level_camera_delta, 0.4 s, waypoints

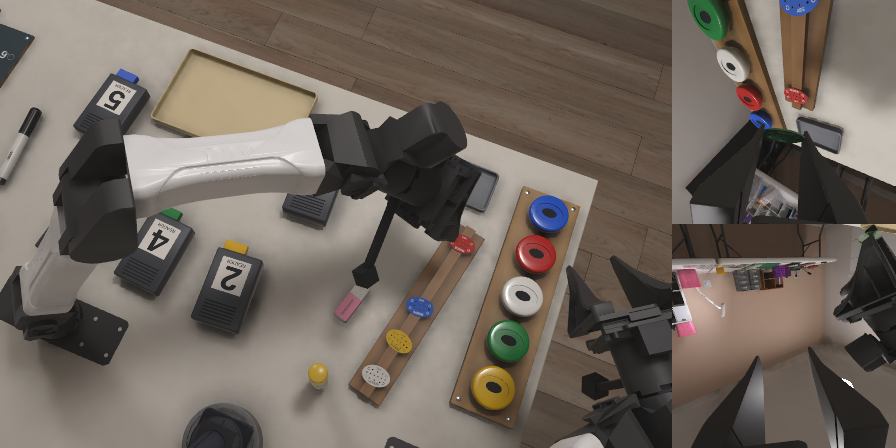R 291 669 183, -19 8 98, -97 11 -20, 48. L 140 779 272, 64 76 5, -58 45 68, 39. Camera 881, 0 94 34, 100 0 0

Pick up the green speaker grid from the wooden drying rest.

R497500503500499500501 L496474527470501474498
